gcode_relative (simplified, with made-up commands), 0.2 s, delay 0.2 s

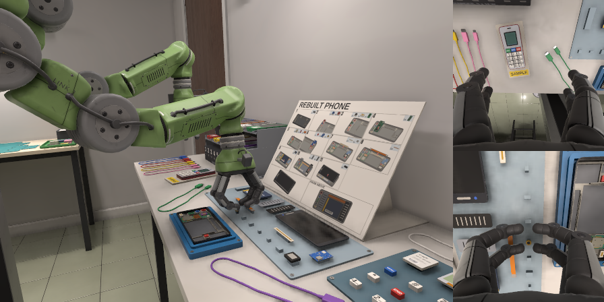R 469 -66 23, 0 -17 -99, -100 -1 0, 12, tips 18 -14 131, 18 14 131, -18 14 131, -18 -14 131. L 432 290 173, 0 0 -100, 0 -100 0, 126, tips 18 74 147, 18 -74 147, -18 -74 147, -18 74 147. Base. Camera 207 -693 303, 34 92 -19, 93 -36 -5

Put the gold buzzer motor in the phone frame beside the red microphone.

T1 G91 G1 X-0.2 Y-0.7 Z-3.8 A0.0 B0.0 C0.0 S12.0
